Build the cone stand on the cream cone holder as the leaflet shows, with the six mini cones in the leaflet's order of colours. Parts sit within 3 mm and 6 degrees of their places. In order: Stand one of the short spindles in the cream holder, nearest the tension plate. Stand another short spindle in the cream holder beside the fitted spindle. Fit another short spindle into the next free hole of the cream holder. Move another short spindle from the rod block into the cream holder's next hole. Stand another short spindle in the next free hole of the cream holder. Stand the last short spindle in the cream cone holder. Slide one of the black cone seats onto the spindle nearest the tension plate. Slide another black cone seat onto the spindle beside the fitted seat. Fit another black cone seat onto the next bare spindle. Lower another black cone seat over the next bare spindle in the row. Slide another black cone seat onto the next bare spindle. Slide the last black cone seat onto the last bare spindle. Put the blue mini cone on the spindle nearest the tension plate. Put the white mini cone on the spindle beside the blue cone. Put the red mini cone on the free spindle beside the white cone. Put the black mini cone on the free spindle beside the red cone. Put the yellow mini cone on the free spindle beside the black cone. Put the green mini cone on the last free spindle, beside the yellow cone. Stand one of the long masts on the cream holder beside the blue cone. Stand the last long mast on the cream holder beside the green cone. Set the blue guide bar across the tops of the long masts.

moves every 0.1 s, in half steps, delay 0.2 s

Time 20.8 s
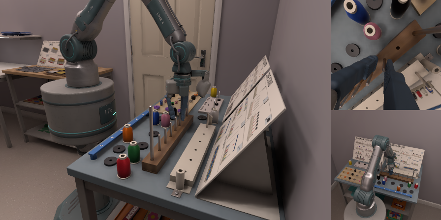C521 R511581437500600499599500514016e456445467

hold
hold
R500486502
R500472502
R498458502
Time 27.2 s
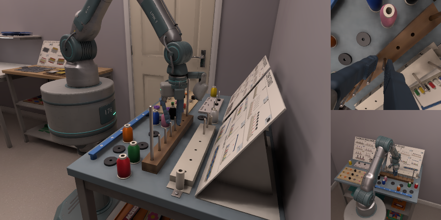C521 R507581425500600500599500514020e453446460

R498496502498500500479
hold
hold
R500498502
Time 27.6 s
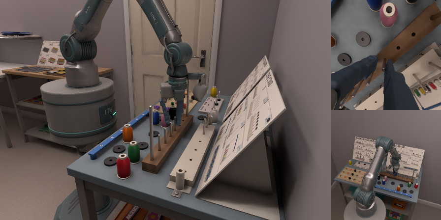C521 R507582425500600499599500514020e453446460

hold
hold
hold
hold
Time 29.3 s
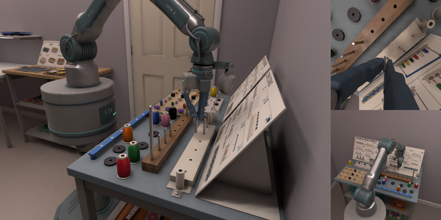C521 R526571410499600499599501514006e459455455

R497502504
hold
hold
hold
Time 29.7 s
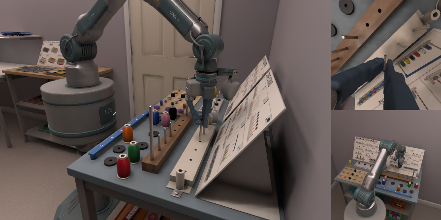C521 R528574409500600499599500514006e461458454

hold
hold
R499498504
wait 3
R498500502
R498504502
R497508504
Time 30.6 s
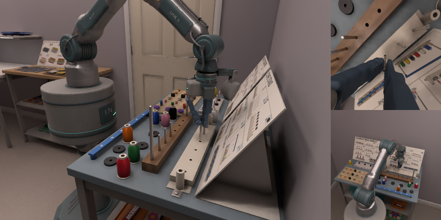C521 R528575409500600499599500514006e462458454

R499508504
R500512502
R498514502500500498500
R498516502
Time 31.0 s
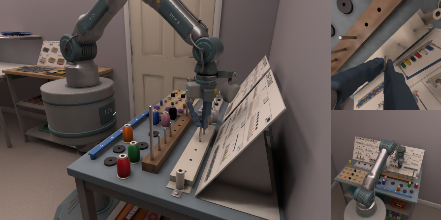C521 R528577409500600499599500514006e462459454

R498514502
R500510502
R500506502
R497502504500500500500
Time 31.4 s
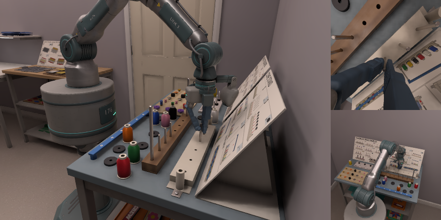C521 R528581409501600499599500514006e463461453

R497498504
hold
hold
R500498502500500500511
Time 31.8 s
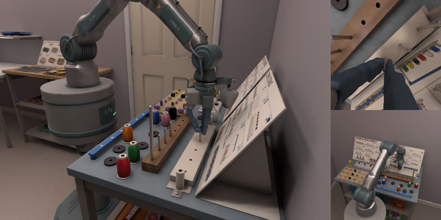C521 R528582409501600499599500514006e463462452

hold
hold
hold
R500490502
R502478502
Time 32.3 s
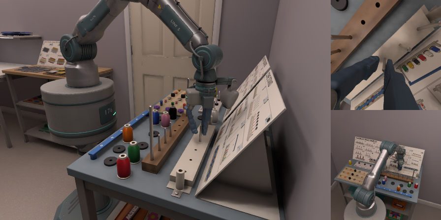C521 R528582409500600499599500514017e464462452

R501456504
R497432504
R481424505500500500503
R456428510
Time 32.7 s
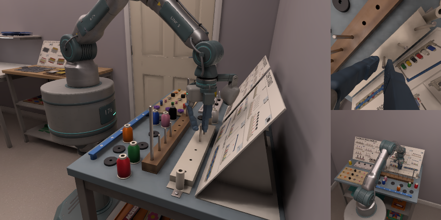C521 R529578409501600499599500514017e462460453

R431448515
R413474518
R410502520
R419522519
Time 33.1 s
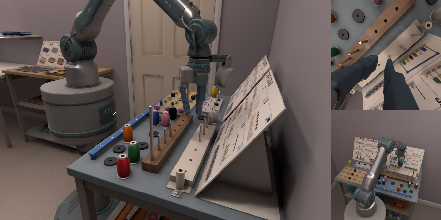C521 R520563410501600499599499514020e453448457

R441530514
R471530508
R491522505
hold
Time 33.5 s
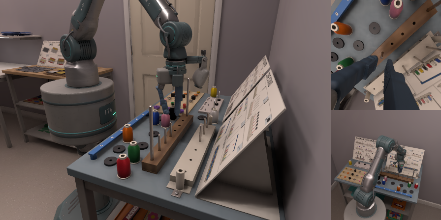C521 R504567414501600499599499514020e445441459

R498498502
hold
hold
R498508502
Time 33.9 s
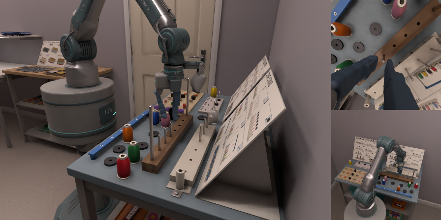C521 R503570414500600500599500514020e446442458

R498518502
R498528502
R497534504
R497534504
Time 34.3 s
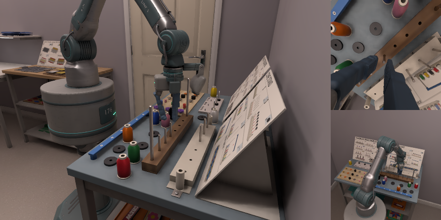C521 R502572414500600500599500514020e447443457

R496526501
R496518501
R496510501
R498504502
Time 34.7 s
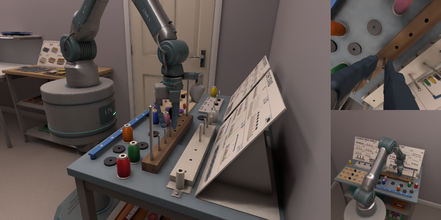C521 R502580414500600500599500514020e450447455

hold
hold
R499496504500500502479
hold
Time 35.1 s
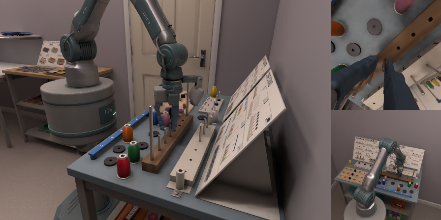C521 R502582414500600500599500514020e450447454

hold
R498498502
hold
hold
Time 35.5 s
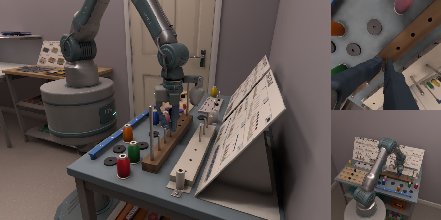C521 R502582414500600500599501514007e451448454

hold
hold
R498486502
R498472502
R498456502
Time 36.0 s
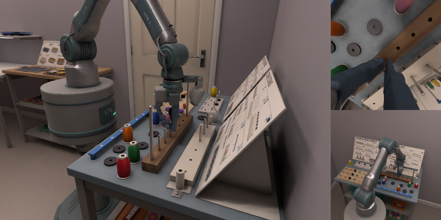C521 R502581414499600500599501514006e451448454

R502450500
R520446485
R541450465
R560470448
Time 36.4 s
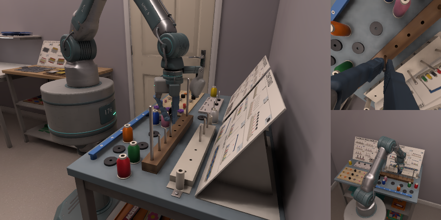C521 R502573413500600500599500514006e448444457

R569492437
R567512439
R558524449
R534530470
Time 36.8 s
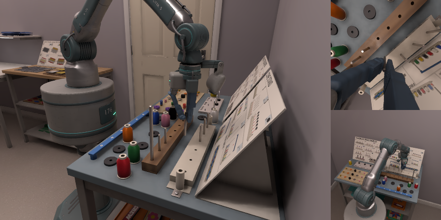C521 R516568401499600500599501514006e452450452

R514528490
R502516500
hold
hold
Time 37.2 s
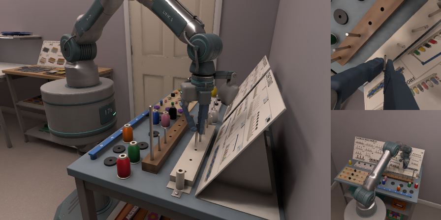C521 R522574395499600500599501514006e459461447

hold
R500500502
R500504502502500498500
R500506502
R498508502
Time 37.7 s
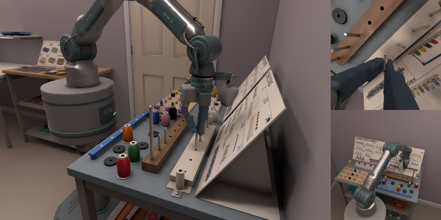C521 R522575395499600500599501514006e459461447

R498512502
R498516502
R497516504
R497514504
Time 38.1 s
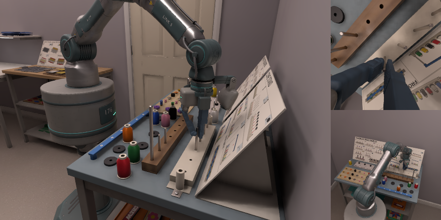C521 R522578395500600501599500514006e459463446

R500510502
R500506502
hold
hold
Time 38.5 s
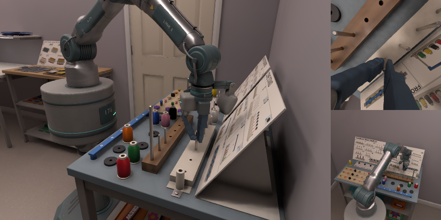C521 R522582395500600501599500514006e460465445

R497498504500500500511
hold
hold
hold
R500494502
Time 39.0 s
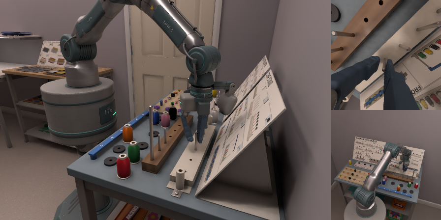C521 R522582395500600501599500514017e460465445

R502484502
R502470502
R500444502
R493426505498500500503
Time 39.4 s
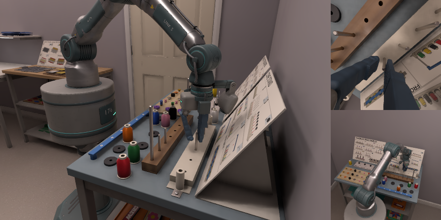C521 R523580395500600501599500514017e460464445

R470424510
R445436519
R424460524
R411488528
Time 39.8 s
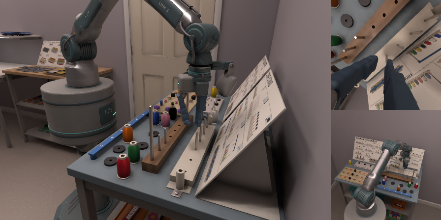C521 R519566396500600500599500514020e456456449

R416512527
R430526523
R458532514
R483528508
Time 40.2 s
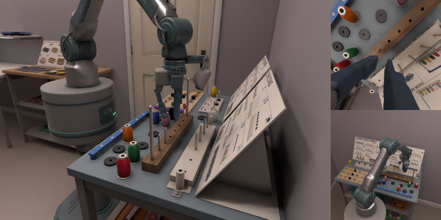C521 R501565401501600500599499514020e445444453

R495516503
hold
R498496502498500500500
hold
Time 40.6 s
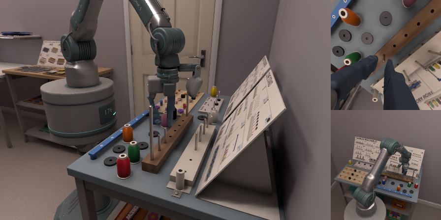C521 R498570402500600500599500514020e444444452

hold
R500508502
R500518502
R499530504
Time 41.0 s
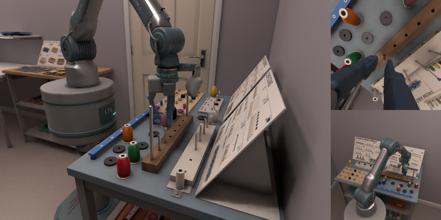C521 R498570402500600499599500514020e444444452

R497534504
R495534503
R496526501500500500500
R496518501
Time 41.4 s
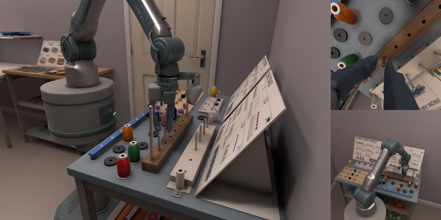C521 R498578403500600499599500514020e447447450

R498510502
R498502502
hold
R498496502500500500479
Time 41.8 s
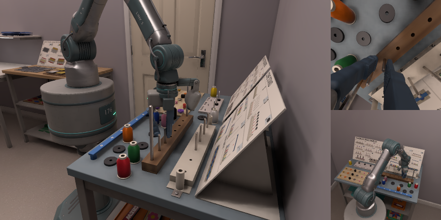C521 R497582402500600500599500514020e448449448

hold
R500498502
hold
hold
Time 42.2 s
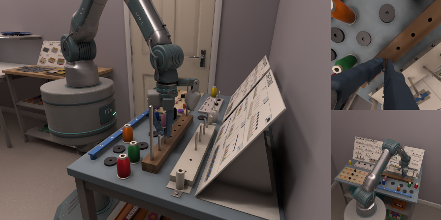C521 R497582402500600500599500514007e448449448

hold
R500484502
R500470502
R497456504
R500450500
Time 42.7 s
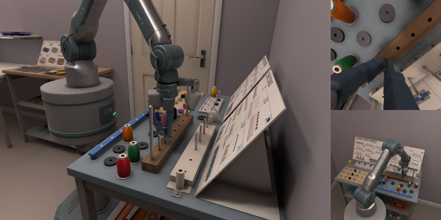C521 R497581402500600500599500514006e448449449

R519448480
R538452459
R555470441
R564490430
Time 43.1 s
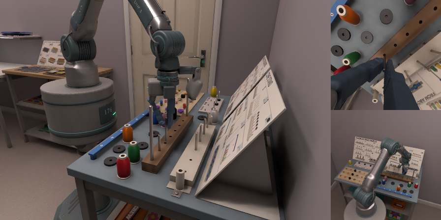C521 R499571401500600499599500514006e445446451

R564512432
R554526443
R533530466
R512528488
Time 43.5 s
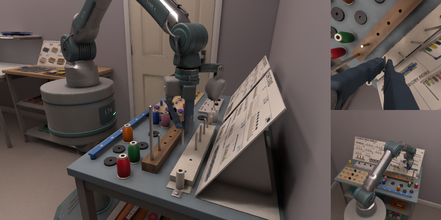C521 R512569386499600500599501514006e452457443

R502516500
hold
hold
hold
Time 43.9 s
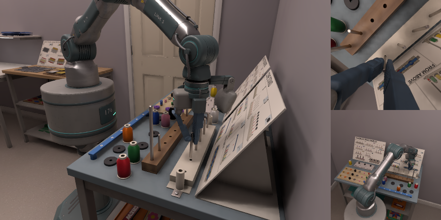C521 R517575381500600500599500514006e456465439

R497502504
R497506504
R499508504
R500508502
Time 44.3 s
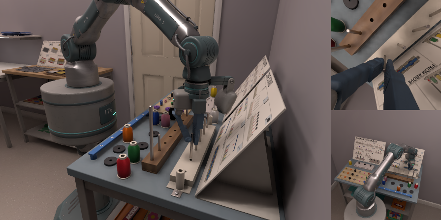C521 R517575381500600500599500514006e456465439

R498512502
R498516502
R497516504
R499512504
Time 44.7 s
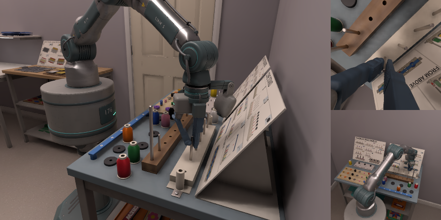C521 R517578381500600500599500514006e457467439

R499508504
R498506502
hold
hold
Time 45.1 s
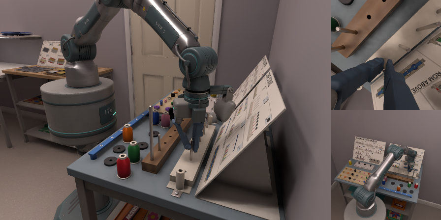C521 R517582381500600500599500514006e457468438

hold
hold
R498498502500500500511
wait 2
R499498504
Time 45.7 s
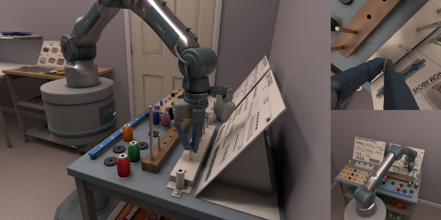C521 R517582381500600500599500514006e457469438

hold
hold
R500490502
R502478502
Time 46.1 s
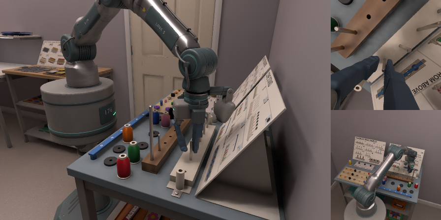C521 R517582381500600500599500514017e458469438

R502458502
R499434504
R485428518500498500503
R462442541500494500500
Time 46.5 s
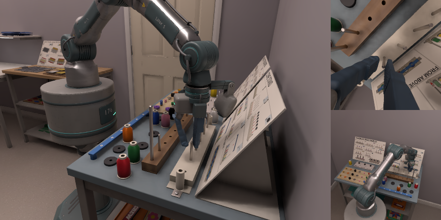C521 R517576381500600500599500514017e457467439

R441466556500492500500
R426484557500492500500
R418498536500492500500
R417504506500492500500
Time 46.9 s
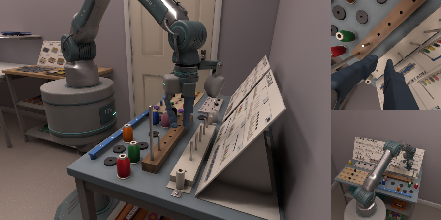C521 R508566390500600499598500519020e450454445

R437512489
R467520491
R490520500
hold
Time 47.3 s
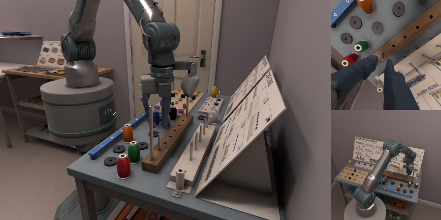C521 R493568391501600500597499523020e442446447

hold
hold
hold
R498506500
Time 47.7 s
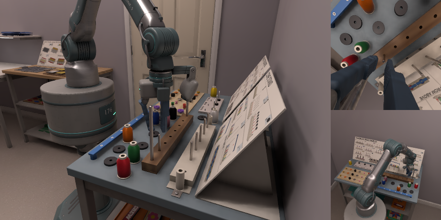C521 R493570391500600500597500523020e442447446

R498518500
R500528502
R499534504
R497534503
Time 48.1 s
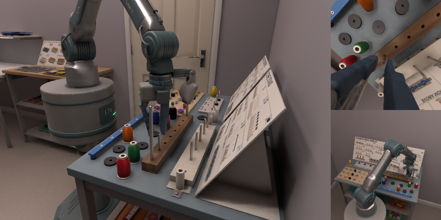C521 R493573391500600500597500523020e443448445

R496526501
R496518501
R495510503
R497504503
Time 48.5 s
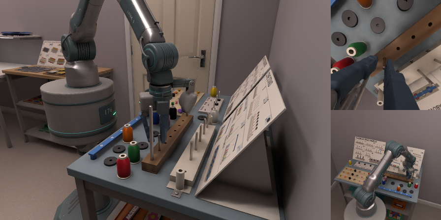C521 R493580391500600500597500523020e445451443

hold
hold
R500496502500498502479
hold
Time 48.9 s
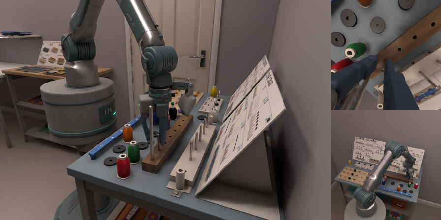C521 R492582391500600500597500523020e445452442

R498498501500500500500
hold
hold
hold
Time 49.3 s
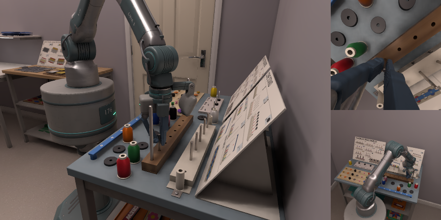C521 R492582391500600500597500523006e445452442

R499482504
R499466504
R499452504
R503444503
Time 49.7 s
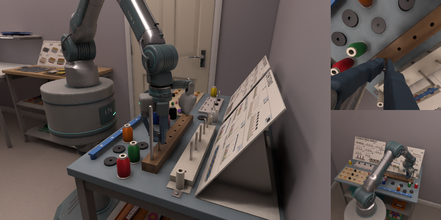C521 R492580391500600500597500523006e445452443

R523436506500502500500
R548436507
R573458494500504500500
R584484474500506500500
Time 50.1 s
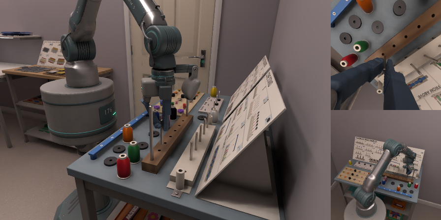C521 R496568391500600499597500522006e443447447

R563500438500508500500
R532504411500508498500
R508520406501508496500
R498540418498506498500
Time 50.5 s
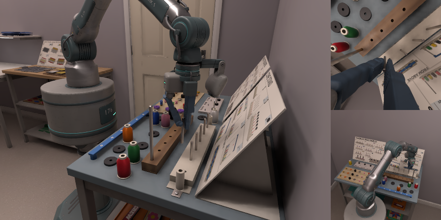C521 R511564382499600500598501518006e450455444

R498546451
R498540484
R496520499
R495504503
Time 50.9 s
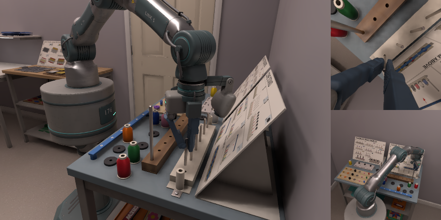C521 R511573367500600500599500515006e453470433

hold
hold
R500502502
R500506502
